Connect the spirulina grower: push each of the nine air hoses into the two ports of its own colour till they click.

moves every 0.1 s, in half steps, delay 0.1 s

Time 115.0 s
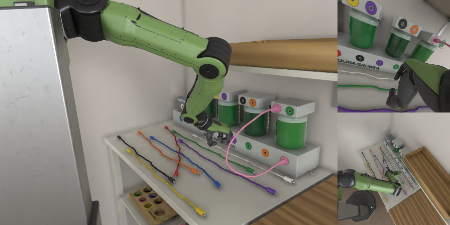C517 R540612488510597523597486518014t517526607i517567608m506543574r490540566e522520419

hold
R500500500500498500500
B500500501
R500500500500500500500 B500500507
B500500518
B500500531
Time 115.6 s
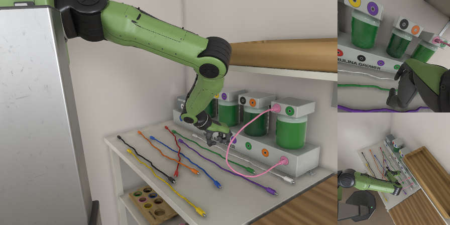C517 R539613489510597523597486519014t517526607i517567608m506543574r490540566e522519420

B500500543
R496500502 B500500553
B500500561
B500500568
R499498502 B500500574
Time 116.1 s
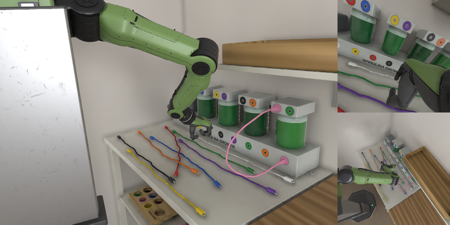C517 R521613512505597524592486536014t517526607i517567608m506543574r490540566e517520439

B500500578
B500500579
B500500579
B500500577
B500500572
